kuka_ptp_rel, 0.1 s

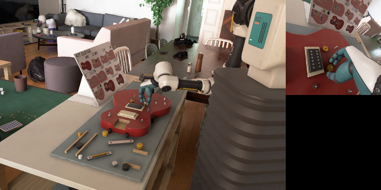R joints -9 10 106 -25 -85 71, 341 -377 74, -1 0 -100, 36 -93 0, 29, tips 15 25 125, 24 68 126, 7 68 125, -10 40 65, -21 39 58. Torso joints 444. Base. Camera 611 739 604, -20 -90 -40, -98 18 9

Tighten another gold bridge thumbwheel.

PTP_REL {A1 -3.81, A2 5.39, A3 2.45, A4 8.28, A5 7.09, A6 -7.82}
GRIP(27.5)
